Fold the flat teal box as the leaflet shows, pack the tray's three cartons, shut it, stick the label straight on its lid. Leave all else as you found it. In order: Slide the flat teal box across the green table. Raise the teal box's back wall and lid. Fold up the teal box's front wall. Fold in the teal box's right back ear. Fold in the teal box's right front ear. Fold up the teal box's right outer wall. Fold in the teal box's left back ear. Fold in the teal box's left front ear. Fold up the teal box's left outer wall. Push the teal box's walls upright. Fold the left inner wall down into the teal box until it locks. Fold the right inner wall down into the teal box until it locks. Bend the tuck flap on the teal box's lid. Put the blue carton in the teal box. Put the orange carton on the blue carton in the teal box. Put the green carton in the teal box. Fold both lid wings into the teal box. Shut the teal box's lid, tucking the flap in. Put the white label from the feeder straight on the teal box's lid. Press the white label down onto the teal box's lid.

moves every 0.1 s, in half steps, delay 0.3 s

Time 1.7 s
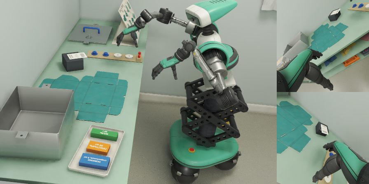C532 R497705719499600500400500507096t515488623i521606624m504606625r487607622l472604602e558679793 L551707625501600500600499493096t515512623i521394624m504394625r487393622l472396602e629716594

hold
Lt507496501i500497499m500499500
Lt537473501i501491496m500491499r500496499
Lt558443487i503475486m500478495r498487495l497496497
Lt550419467i505470479m500461483r496472485l494491493
Lt509413453i505473478m500465479r496470480l490484486
Lt485439464i503484485r497479484l491484485
Lt480469481i501492491m500491491r498490490l494489489
Lt488490495i500496495r499495495l497495494
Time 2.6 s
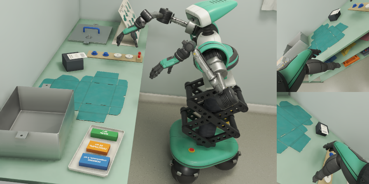C532 R497705719500600500400500507096t515488623i521606624m504606625r487607622l472604602e558679793 L551707625501600500600499493064t580444603i525369609m504361615r485372612l468392600e629716594

Lt492496499i500498497l498497496
Rt507504501i500503499m500501500 Ll499497497
Rt537527501i501509496m500509499r500504499
Rt558557487i503525486m500522495r499513495l497504497 Lt500499499
Rt550581467i505530479m500539482r497528485l494509493 Lt500499499l500501500
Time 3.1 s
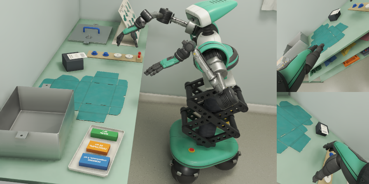C532 R497705719500600500400500507096t515488623i521606624m504606625r487607622l472604602e558679793 L551707625501600499600499493031t557397576i527357597m504346602r482355597l460378587e629716594

Rt510587453i505527478m500535479r496531480l490516486 Ll500501501
Rt485561464i503516485r496521484l491516485 Lt500500499
Ri501508491m501509492r498511489l494511489 Lt502501500
Rt487510496i500504495l497505494 Lt500501500
Rt492505498i500502497l498503496 Lt499500500
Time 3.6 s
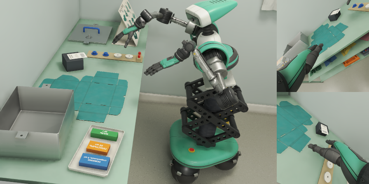C532 R497705719500600500400500507043t577584585i526637605m504648607r484638605l465615595e558679793 L551707625501600500600499493030t556396574i527356597m504346602r482355597l460377585e629716594

R502492501l499503497 L502494501t499499500
R504476501m500501499e509472499 L502480501e489494501
R504458499499500502500t501500500e518448497 L504462499499500502500e486482504
R504442499m500501498e523434495 L504446499e489466503
R504442499l500499501e521436492 L506444502e489458501
